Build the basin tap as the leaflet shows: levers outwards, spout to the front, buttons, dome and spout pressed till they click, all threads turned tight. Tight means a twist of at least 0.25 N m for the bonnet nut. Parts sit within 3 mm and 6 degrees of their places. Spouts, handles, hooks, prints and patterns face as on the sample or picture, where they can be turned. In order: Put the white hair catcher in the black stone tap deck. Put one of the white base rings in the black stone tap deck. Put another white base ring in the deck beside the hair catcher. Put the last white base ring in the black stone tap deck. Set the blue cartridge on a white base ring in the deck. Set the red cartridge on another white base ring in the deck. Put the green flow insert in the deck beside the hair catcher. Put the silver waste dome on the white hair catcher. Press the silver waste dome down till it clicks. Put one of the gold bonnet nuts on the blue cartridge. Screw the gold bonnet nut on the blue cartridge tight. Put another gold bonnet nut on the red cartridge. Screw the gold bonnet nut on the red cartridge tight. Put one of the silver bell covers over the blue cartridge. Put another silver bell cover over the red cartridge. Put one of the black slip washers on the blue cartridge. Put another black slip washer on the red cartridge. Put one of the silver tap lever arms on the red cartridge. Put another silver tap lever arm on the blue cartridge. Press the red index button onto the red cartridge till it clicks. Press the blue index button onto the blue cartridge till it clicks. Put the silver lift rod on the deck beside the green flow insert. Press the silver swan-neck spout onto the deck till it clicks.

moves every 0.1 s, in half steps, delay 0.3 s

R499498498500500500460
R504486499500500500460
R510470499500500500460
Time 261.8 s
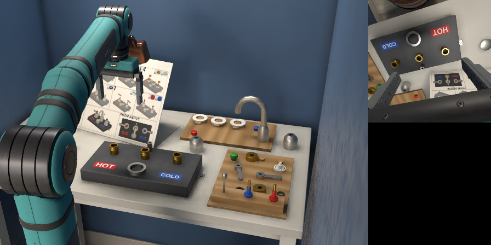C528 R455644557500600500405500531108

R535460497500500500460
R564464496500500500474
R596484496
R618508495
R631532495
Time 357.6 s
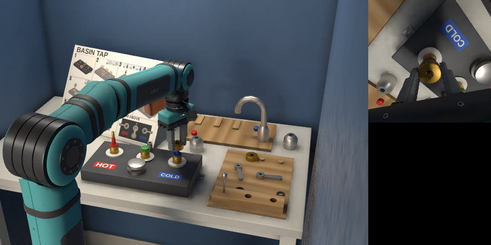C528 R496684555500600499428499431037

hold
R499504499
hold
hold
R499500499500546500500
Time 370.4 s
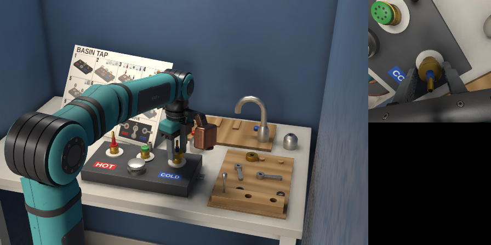C528 R496690555500600499546501589047

R500498498502356500500
R498498498502356500500
R499498497501356503500
R499498497502358501500
R500496497500358500500
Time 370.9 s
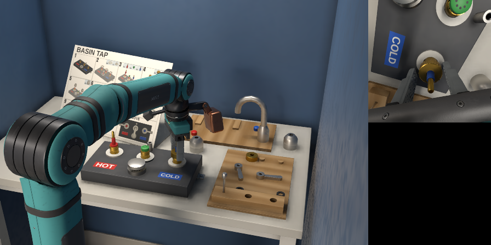C528 R496690555500600499444501583047

R499498498500358500500
R499498498500356500500
R500498498500356502500
R500498498500356502500
R498496500500358502500
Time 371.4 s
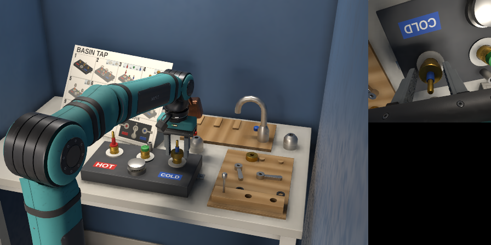C528 R496690555500600499401500511047

R498498499499358502500
R498498499501358503500
R500498497501356501500
R501498497501356502500
R499498498500356500500
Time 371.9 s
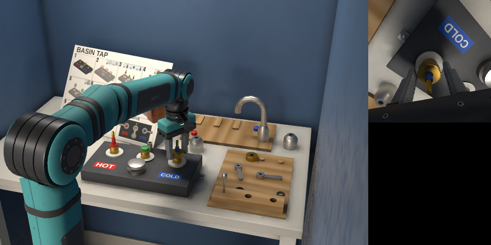C528 R496690555500600499443499418047

R500498500500358500500
R498498500500358500500
R498498500500358502500
R499498497499380502500
R499498497500420500500
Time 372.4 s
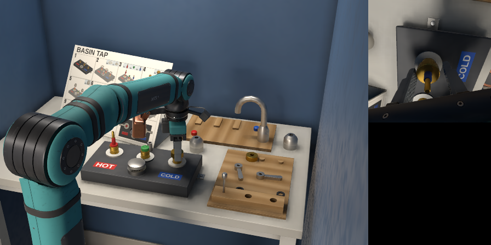C528 R496690555500600500527500404047

hold
hold
hold
hold
R500498500500500500460
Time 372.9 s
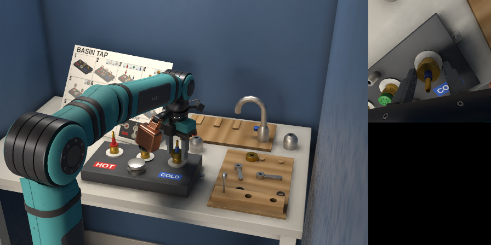C528 R496690555500600500579500438047

R499498498500500500460
R499498498500500500460
R500498497500500500490
R500498497499508498490
R500498497499544498490
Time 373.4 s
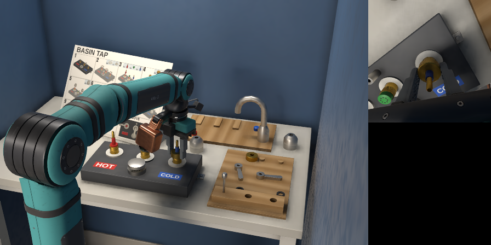C528 R495690555500600500579500439037

R500498497499586498500
R502498496499620498500
R503498497499638499500
R502498497498642499500
R501498496498644499500
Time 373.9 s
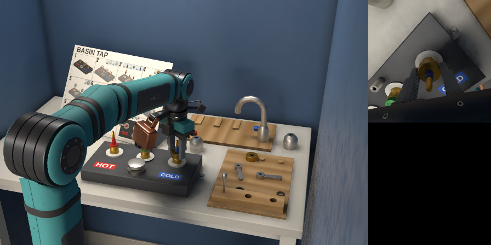C528 R495690555500600500554500416037

R503498494498644500500
R502498494498646500500
R503498493498646498500
R502498495497646499500
R503498493497644499500
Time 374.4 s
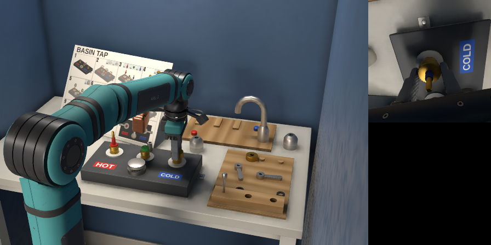C528 R495690555499600500462500407037

R501498493497644500500
R501498491498644499500
R501498492498646499500
R500498492498646500500
R500498492498646500500
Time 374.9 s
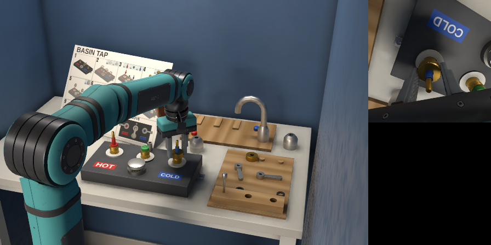C528 R496690556500600500402500479037

R501498492498644500500
R499498492498644501500
R499498491498644501500
R499498493497644500500
R497498493497646500500
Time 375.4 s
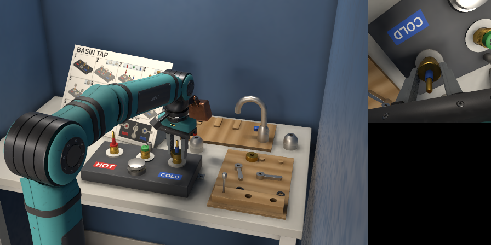C528 R496690555500600500428500569037

R499498493497646501500
R497498493498646500500
R498498494498644500500
R497498494498644500500
R498498494498644501500
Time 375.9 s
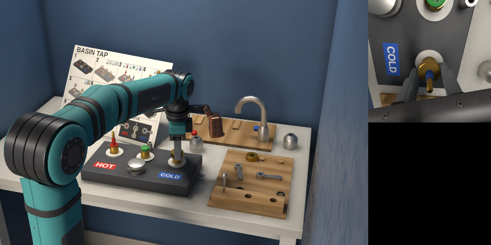C528 R496690555500600500526500596037

R498498497498644501500
R497498497500644500500
R498498496498646499500
R499498497498638499500
R499498498498602500500
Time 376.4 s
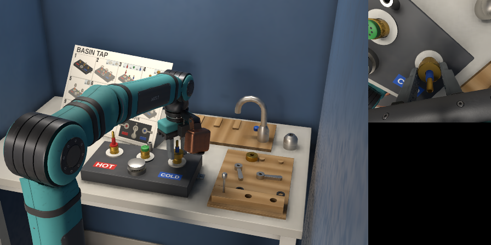C528 R496690555500600500591500542037

hold
hold
R500498498500506500500
hold
hold
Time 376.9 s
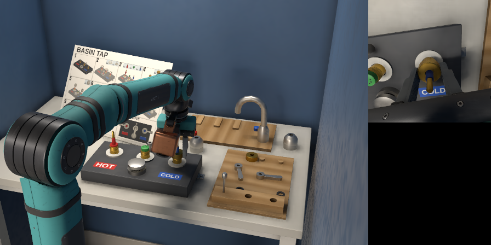C528 R496690555500600499598500480037

R500498498500500500510
R500498498500500500509
hold
hold
R500498498500478500500
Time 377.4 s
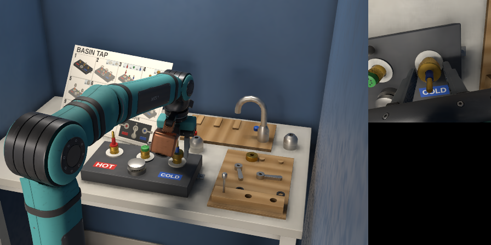C528 R496690555500600499598500479046

R500498498500436500500
R500498498500396500500
R500496498500370500500
R500496498500360500500
R498496498500358500500
R498498499502356501500
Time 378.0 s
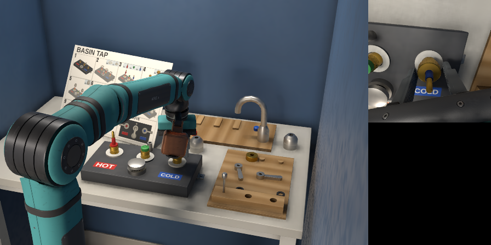C528 R496690555500600499598500522046

R498498499502356501500
R499498499501356501500
R499498498500356500500
R499498498500358500500
R500498498500358500500
